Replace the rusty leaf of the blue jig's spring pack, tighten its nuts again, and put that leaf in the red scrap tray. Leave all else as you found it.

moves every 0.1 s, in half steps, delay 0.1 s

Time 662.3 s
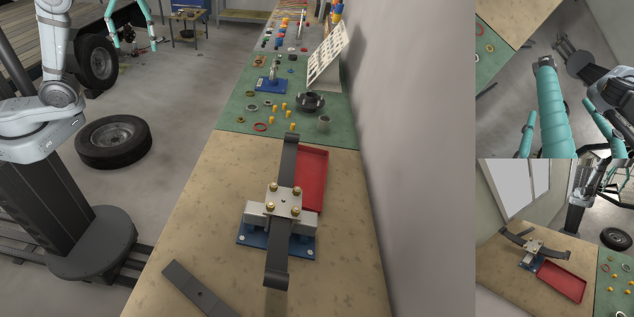C542 R426573462501600500479500402128e381534447

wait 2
Re494494499
Re488486501
Re484480502
R500502500e482476500
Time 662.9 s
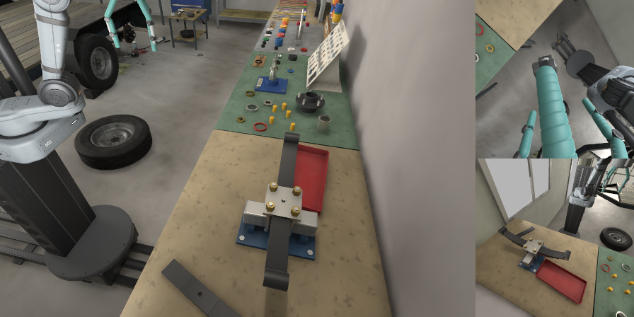C542 R427573462500600500479500402128e379531447

Re479470499
R500500498e479466499
Re480462501
Re480460501
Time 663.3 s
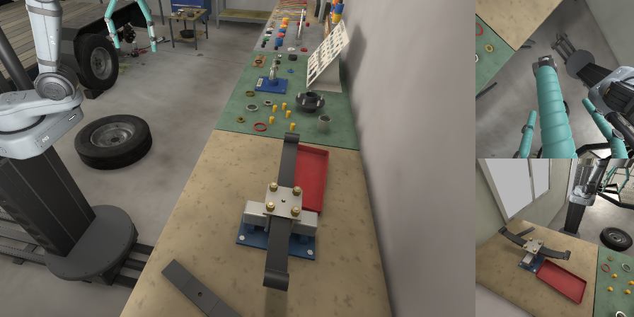C542 R427573462500600500479500402128e376526447

Re480458501
Re482456502
Re484456502
Re486456501
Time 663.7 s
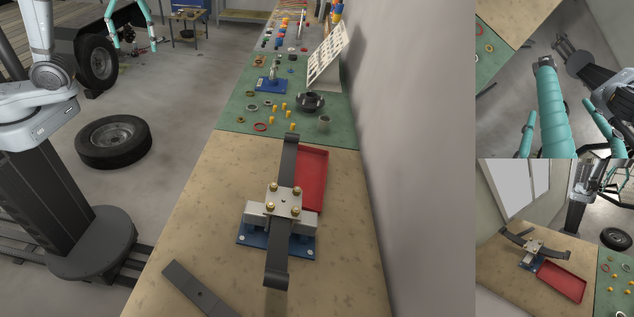C542 R427573462500600500478500402128e372517447

Re488456501
Re490456502
Re492458502
Re494458501
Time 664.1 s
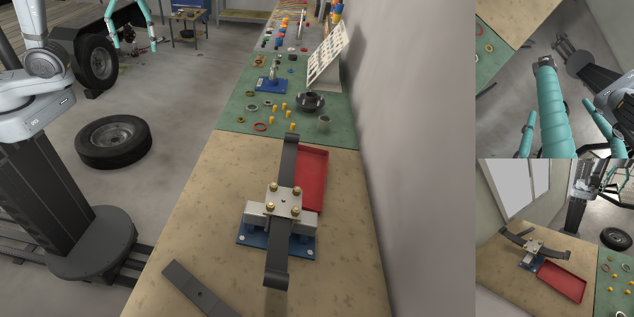C542 R427573462500600500478500402128e370508448

Re495458503
Re497458503
Re498458502
Re498464502
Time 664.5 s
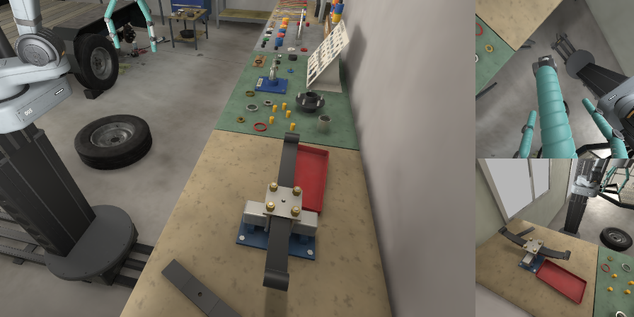C542 R427573462500600501478501402128e369499448

R498498500e500470502
Re500476502
Re500480502
Re502484502
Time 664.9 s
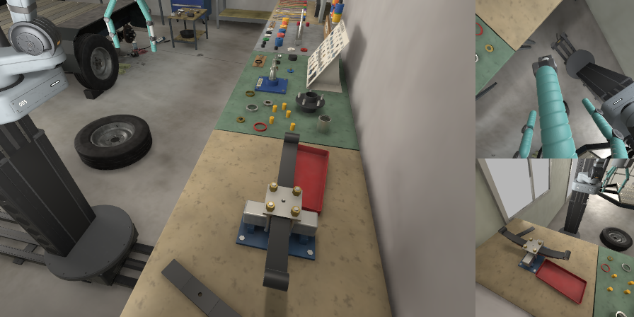C542 R426573462500600501478501402128e369492449

hold
R500498500
hold
hold
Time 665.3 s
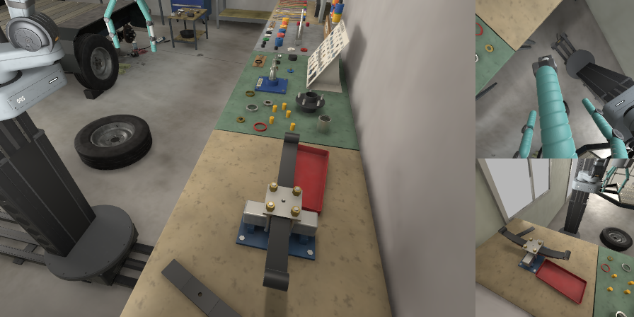C542 R426573462501600501478501402128e369490449

hold
B502500500
B509500500
B521500500
B533500500
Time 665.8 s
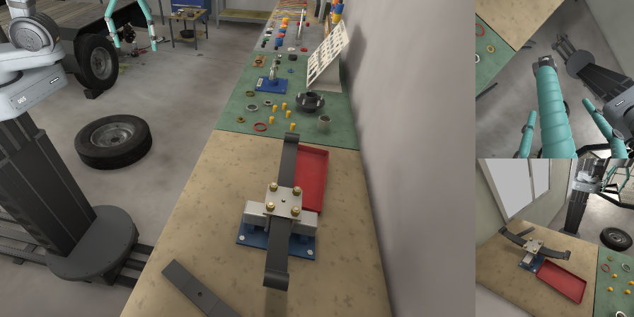C542 R428572461501600500478501402128e370490449

B544499500
B552499500
B559500500
B562500500
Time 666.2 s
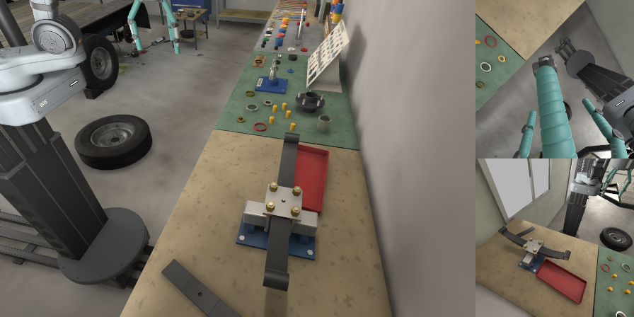C542 R449573457501600501478501402128e388490445

B564499500
B563499501
B559500501
B552500500
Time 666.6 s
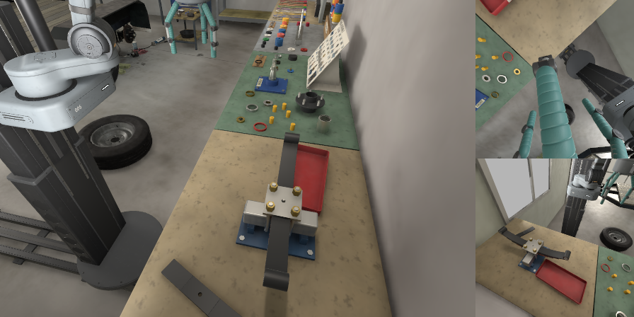C542 R476573451501600501478501402128e415490439

B544499500
B534499500
B523500500
B511500500
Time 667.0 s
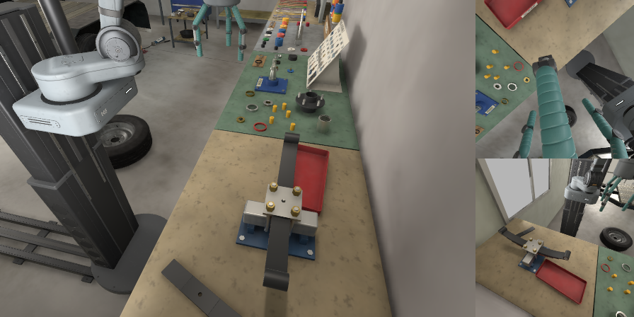C542 R494573446500600501478501402128e435490434

hold
hold
hold
hold
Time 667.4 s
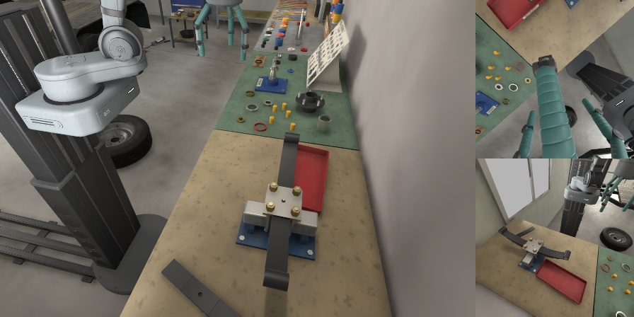C542 R495572447501600501478501402128e438490434

hold
hold
hold
hold
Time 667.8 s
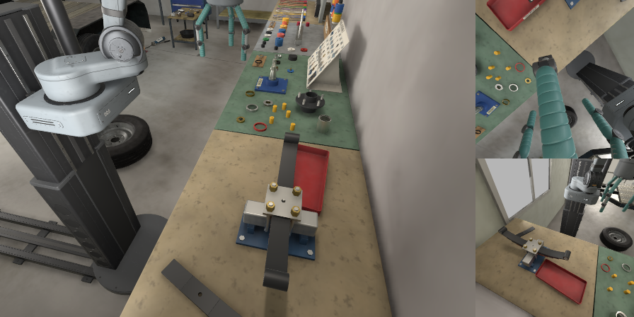C542 R495573447501600501478501402128e438490434

hold
R507506484500502500460
R515510466500508500460
R526518443500528500460
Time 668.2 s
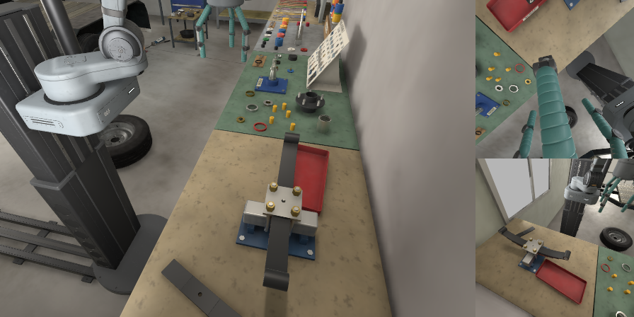C542 R496573444501600500477501403125e438490433

R534524425500550500460
R538528415500568500460
R539528411500582500460
R539528411498588500460
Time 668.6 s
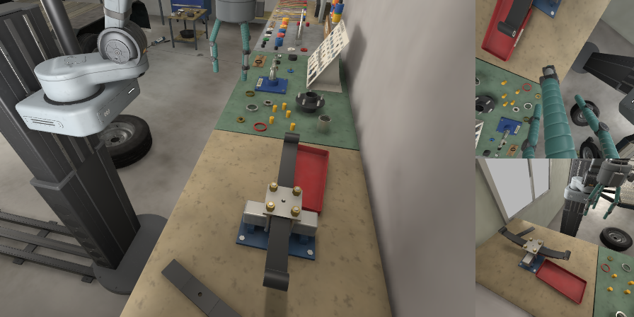C542 R504580425500600501433501426087e447491427

R541526411498588498460
R541528411498588498466
R541528411498590498500
R541528411498588498500
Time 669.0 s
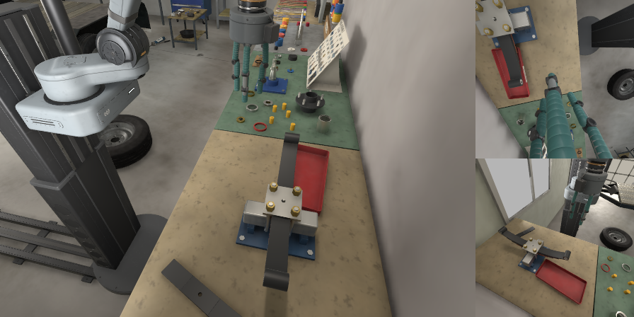C542 R512585408499600500403500477055e455494421

R541528409500588498500
R539528411500588498500
R541528411498588498500
R541528411498588498500
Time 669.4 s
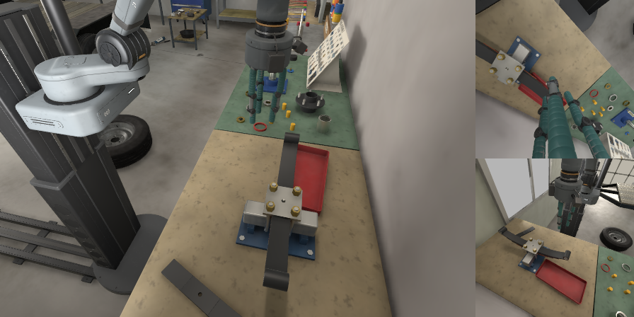C542 R521591388499600501410499543044e467501409

R542528413498588498500
R541526411498590498500
R541528411498590498500
R541528411498588498500
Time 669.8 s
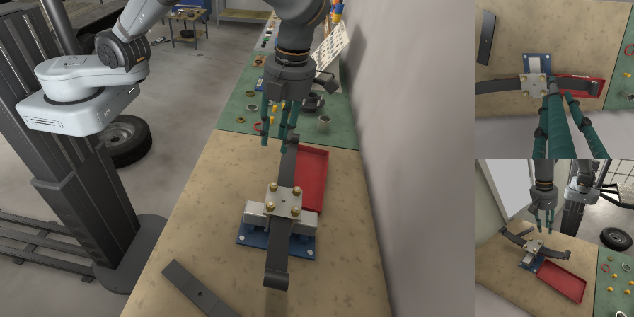C542 R530598365499600500466499594044e479515392

R542528413498584498500
R538524422499564496500
R532522433499542496500
R524514453500522498500
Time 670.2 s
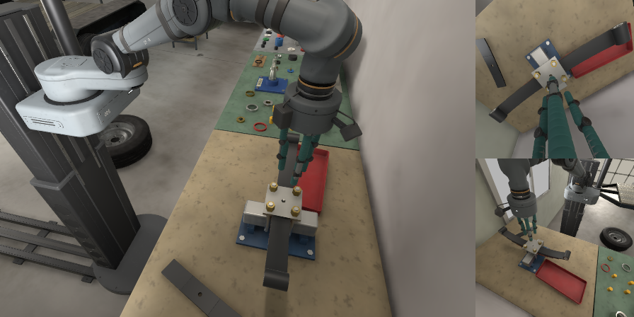C542 R538604348499600500515500599044e487529377

R516508470
R509504486
hold
hold
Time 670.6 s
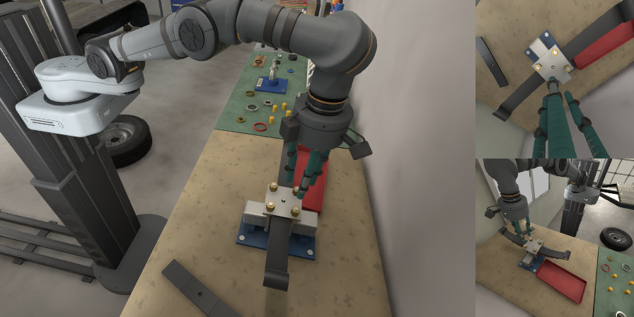C542 R540605343500600500518500598044e489534372

hold
hold
hold
R502510498500504500486
R501524496500506500500
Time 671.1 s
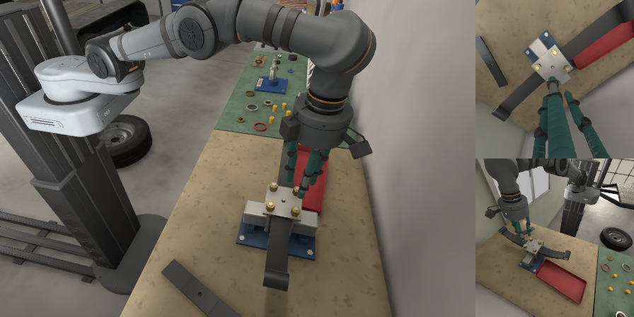C542 R540605343500600500518500598044e489534373

R502540491498508500500
R502550489500510500500
R502556489500510500500
R501556487500510498500
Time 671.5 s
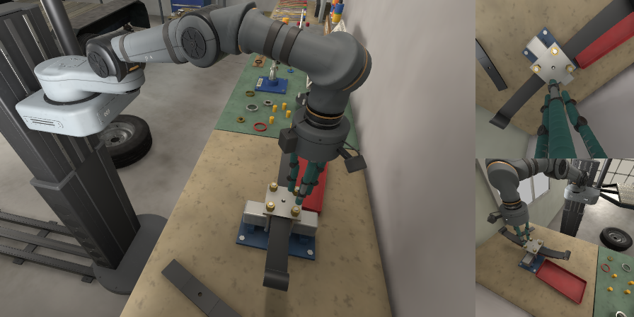C542 R540613342500600500524500597030e490538372

R503550493500506498500
R502542498
R500530500
R500520500
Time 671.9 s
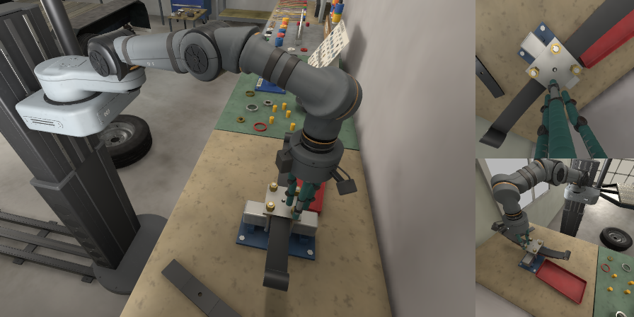C542 R540625340500600500528500596030e490545372

R500510502
hold
hold
R500500498500500500479
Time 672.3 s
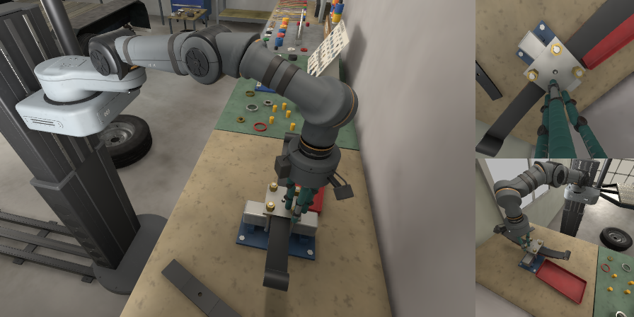C542 R540627341500600500528500596030e491546372

hold
R500500500
hold
hold
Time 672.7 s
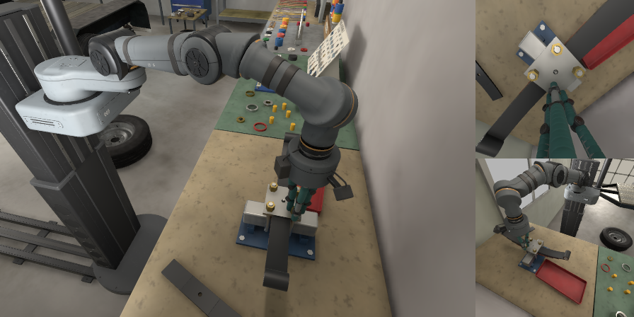C542 R540627340500600500528500596018e491546372

R502498500
hold
hold
hold
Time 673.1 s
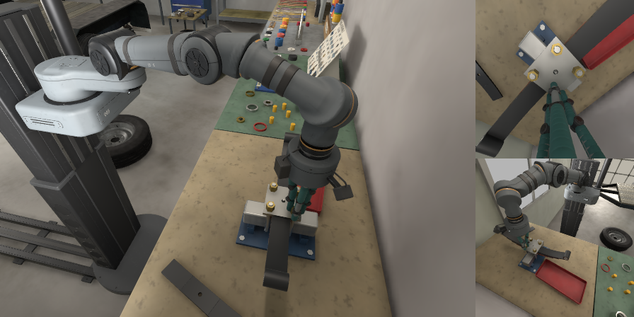C542 R540628340500600500528500596018e491546372

hold
R502498500500466500500
R502498500500430500500
R502498500500408500500
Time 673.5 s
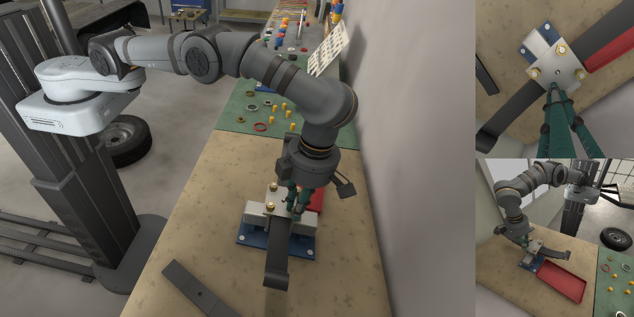C542 R540627340500600500512500599018e491545372

R502498500502394500500
R502498500502388500500
R502498500502388500500
R502498500502390500500
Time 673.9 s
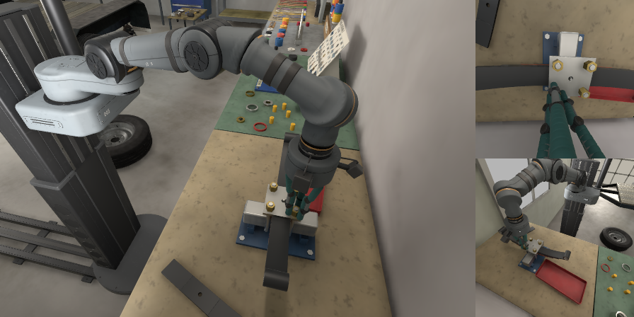C542 R540627341500600500438500578018e490542370

R502498500502390500500
R502498500502390500500
R502498500502390500500
R502498500502390500500
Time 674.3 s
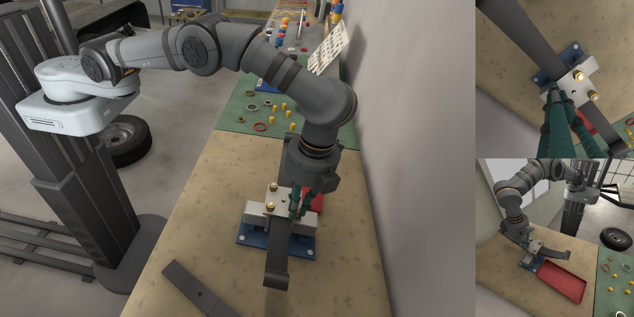C542 R540627341500600500400500506018e490540368

R502498500502390500500
R502498500502390500500
R502498500502390500500
R502498500502390500500
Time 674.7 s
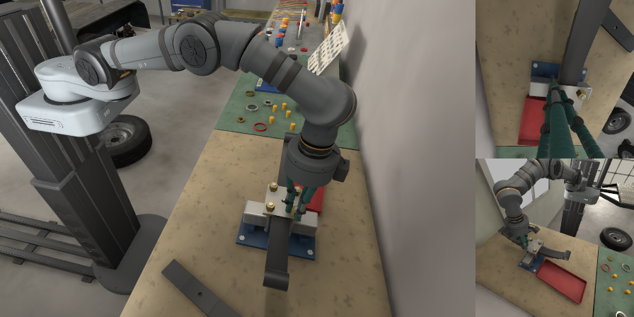C542 R540627341500600500428500430018e489539367

R502498500502390500500
R502498500502390500500
R502498500502390500500
R502498500500390500500
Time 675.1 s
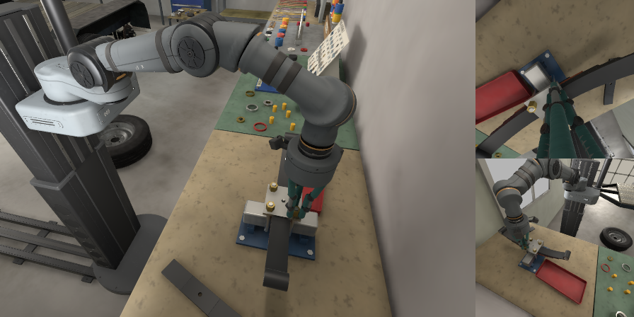C542 R540627341500600500514500401018e488539365

R502498500500390500500
R502498500500390500500
R502498500500390500500
R502498500502390502500
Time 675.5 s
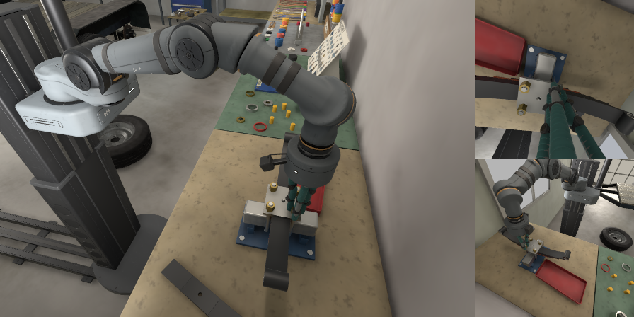C542 R540627341500600500577500436018e488539364

R502498500502392502500
R502498500500404500500
R502498500500420498510
R502498500500456500500
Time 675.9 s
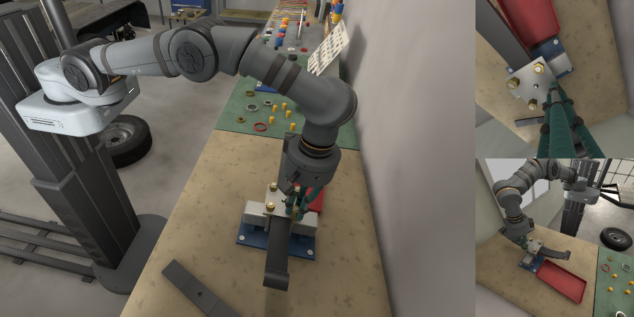C542 R540627341500600500600500506018e488540363

R502498500500496500500
R500502500500536500500
R498502500500564500500
R500500500500588500500
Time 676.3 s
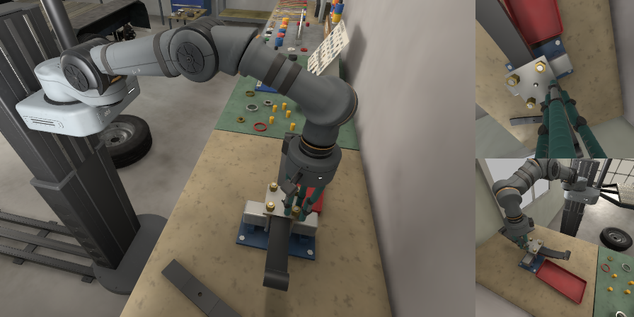C542 R540627340500600500600500500028e488540363

R500500500500604500500
R500500500498608500500
R500500500498610500500
R500500500500610500500
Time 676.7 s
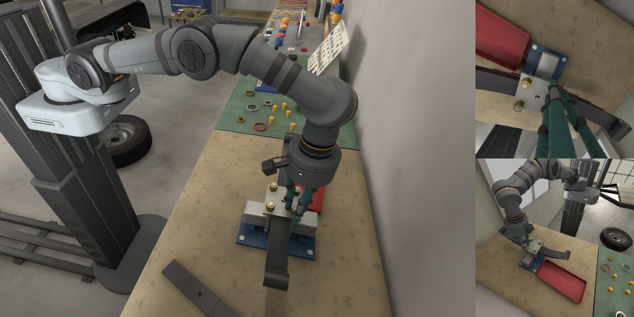C542 R540627341500600500572500431028e488540364

R500500500500610500500
R500500500498610500500
R500500500498610500500
R500500500498610500500
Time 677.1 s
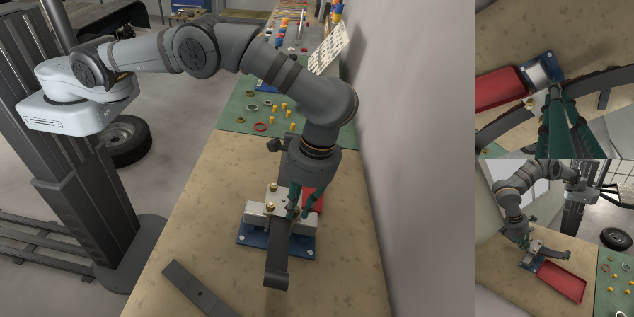C542 R540627340500600500496500400028e489539365

R500500500500610500500
R500500500500610498500
R500500500498610498500
R500498502498610500500
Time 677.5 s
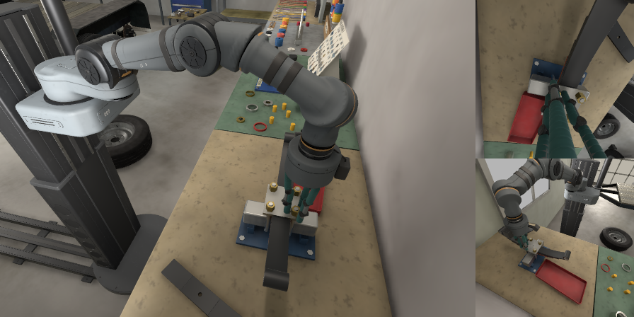C542 R540627340500600500423501436028e489539367

R500500500498608500500
R500500498500608500500
R500500500500610500500
R500500500498610500500
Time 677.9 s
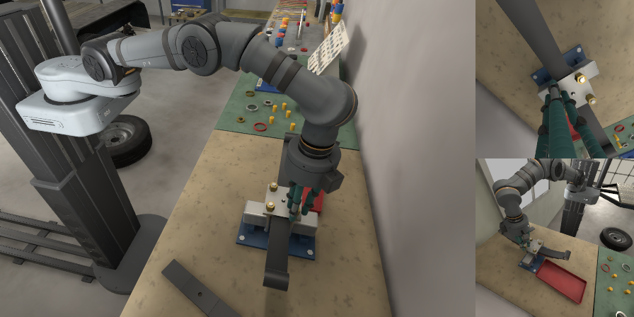C542 R540627340500600500401500514028e490540368

R502500502498610500500
R500500500500610500500
R500500498498610500500
R500500498498610500500
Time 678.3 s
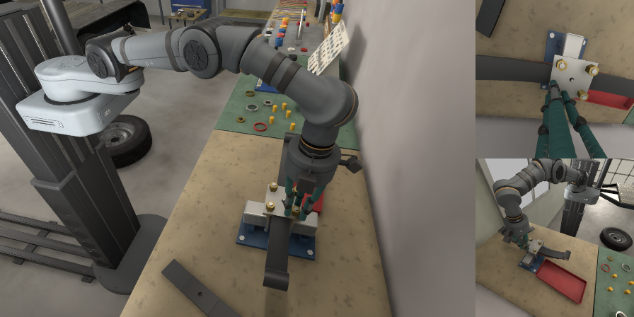C542 R540627340500600500444500583028e490542370

R500500502498606500500
R500500502500594500500
R500500500500576500486
R500502498500548500500
